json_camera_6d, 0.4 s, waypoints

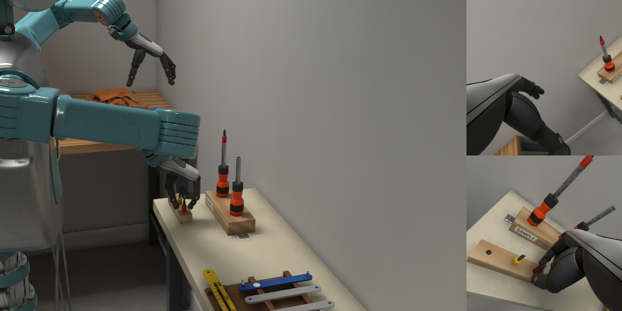R -124 122 1505, -3 93 36, 100 2 4, 10, tips 15 29 124, 16 63 125, 6 43 74. L -228 -204 1654, -3 93 36, -94 9 -32, 96, tips 15 12 123, 21 -106 124, 4 -106 125. Base. Camera 705, 3 -93 -36
{"right": {"position": [-0.124, 0.122, 1.505], "rotation": [-0.033, -0.360, 0.932, 0.999, 0.021, 0.043], "gripper": 0.010, "thumb": [0.015, 0.029, 0.124], "index": [0.016, 0.063, 0.125], "middle": [0.006, 0.043, 0.074]}, "left": {"position": [-0.228, -0.204, 1.654], "rotation": [0.329, 0.351, -0.877, -0.944, 0.088, -0.319], "gripper": 0.096, "thumb": [0.015, 0.012, 0.123], "index": [0.021, -0.106, 0.124], "middle": [0.004, -0.106, 0.125]}, "base": [0.000, 0.000, 0.000]}

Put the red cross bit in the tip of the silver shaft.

{"right": {"position": [-0.124, 0.127, 1.507], "rotation": [-0.033, -0.361, 0.932, 0.999, 0.019, 0.043], "gripper": 0.007, "thumb": [0.015, 0.032, 0.124], "index": [0.015, 0.062, 0.125], "middle": [0.006, 0.043, 0.074]}, "left": {"position": [-0.227, -0.205, 1.654], "rotation": [0.329, 0.351, -0.877, -0.944, 0.088, -0.319], "gripper": 0.096, "thumb": [0.015, 0.012, 0.123], "index": [0.021, -0.106, 0.124], "middle": [0.004, -0.106, 0.125]}, "base": [0.000, 0.000, 0.000]}
